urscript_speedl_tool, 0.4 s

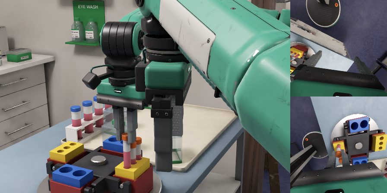R -47 324 807, 1 100 1, -87 0 49, 18. L 31 221 519, 0 100 0, -20 0 -98, 110. Base. Camera 1354, -1 28 96, 100 2 0

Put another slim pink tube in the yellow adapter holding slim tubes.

speedl(in_tool([0.002, 0.000, 0.065, 0.00, 0.00, 0.00]), a=5) # right
rq_move(255) # right
speedl(in_tool([0.000, 0.000, 0.000, 0.00, 0.00, 0.00]), a=5) # left
rq_move(0) # left
set_base([0.000, 0.000, 0.000])
